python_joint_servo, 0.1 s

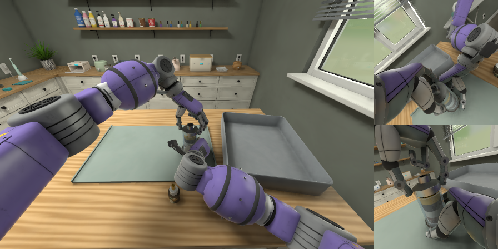R joints 68 18 -64 105 -15 -89 129, 590 -4 30, 64 40 -65, 60 -79 10, 57, tips 15 10 124, 24 77 126, 7 87 126, -10 43 56. L joints 114 12 -76 48 112 -84 -69, 589 -7 125, 0 1 -100, 25 97 1, 57, tips 16 -10 124, 25 -82 125, 7 -83 125, -11 -43 55. Torso joints 417. Base. Head 1 35. Camera 179 1 435, 81 1 -58, 1 -100 0
right.servo_j([1.190, 0.314, -1.112, 1.839, -0.262, -1.545, 2.257])
right.gripper.move(0.057)
right.move_thumb(0.015, 0.010, 0.124)
right.move_index(0.024, 0.077, 0.126)
right.move_middle(0.007, 0.087, 0.126)
right.move_ring(-0.010, 0.043, 0.056)
left.servo_j([1.984, 0.212, -1.320, 0.845, 1.961, -1.470, -1.200])
left.gripper.move(0.057)
left.move_thumb(0.016, -0.010, 0.124)
left.move_index(0.025, -0.082, 0.125)
left.move_middle(0.007, -0.083, 0.125)
left.move_ring(-0.011, -0.043, 0.055)
torso.move(0.417)
base.move(0.000, 0.000, 0.000)
head.move(0.013, 0.619)

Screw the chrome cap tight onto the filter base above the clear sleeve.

right.servo_j([1.190, 0.315, -1.115, 1.834, -0.266, -1.546, 2.257])
right.gripper.move(0.042)
right.move_thumb(0.013, 0.038, 0.119)
right.move_index(0.023, 0.064, 0.123)
right.move_middle(0.006, 0.072, 0.123)
right.move_ring(-0.010, 0.042, 0.056)
left.servo_j([1.990, 0.381, -1.392, 1.183, 1.864, -1.184, -0.704])
left.gripper.move(0.063)
left.move_thumb(0.016, -0.008, 0.124)
left.move_index(0.024, -0.086, 0.125)
left.move_middle(0.007, -0.086, 0.125)
left.move_ring(-0.011, -0.042, 0.060)
head.move(0.012, 0.617)
